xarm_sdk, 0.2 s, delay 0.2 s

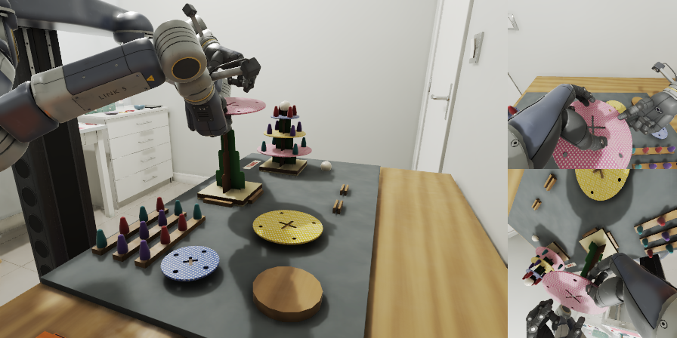R 488 15 242, -29 96 -1, 5 1 -100, 0, tips 16 43 122, 24 56 124, 4 55 124, -10 43 56, -22 41 51. L 460 94 294, 23 -60 -77, -96 -27 -8, 71, tips 15 -4 125, 24 -90 126, 6 -90 125, -10 -40 66, -21 -39 59. Base. Camera 822 -595 326, -38 88 -30, 92 39 0
right.set_servo_cartesian([488.4, 15.4, 241.5, -90.3, -2.9, 17.0])
right.set_gripper_position(0)
right.move_thumb(16.5, 43.2, 121.7)
right.move_index(24.1, 56.3, 124.3)
right.move_middle(3.6, 55.4, 124.1)
right.move_ring(-9.8, 42.8, 55.8)
right.move_little(-21.7, 41.5, 50.8)
left.set_servo_cartesian([460.1, 94.5, 293.7, -174.3, -39.6, -78.2])
left.set_gripper_position(632)
left.move_thumb(14.7, -3.8, 124.7)
left.move_index(23.8, -90.1, 125.6)
left.move_middle(5.8, -90.2, 125.0)
left.move_ring(-9.6, -40.0, 66.3)
left.move_little(-21.4, -38.8, 59.2)
base.move(0.0, 0.0, 0.0)

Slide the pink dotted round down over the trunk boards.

right.set_servo_cartesian([484.5, 16.6, 235.1, -93.4, -3.4, 17.7])
right.move_thumb(19.5, 74.4, 102.7)
right.move_index(20.9, 41.5, 118.1)
right.move_middle(4.7, 43.5, 118.1)
right.move_ring(-9.9, 43.1, 55.6)
right.move_little(-20.9, 40.6, 51.5)
left.set_servo_cartesian([455.1, 96.0, 268.8, -174.2, -39.6, -78.3])
left.set_gripper_position(631)
left.move_thumb(14.5, -3.0, 124.5)
left.move_index(23.8, -89.9, 125.5)
left.move_middle(5.9, -90.4, 125.0)
left.move_ring(-9.6, -40.1, 66.5)
left.move_little(-20.5, -38.8, 59.5)
base.move(0.0, 0.1, 0.0)
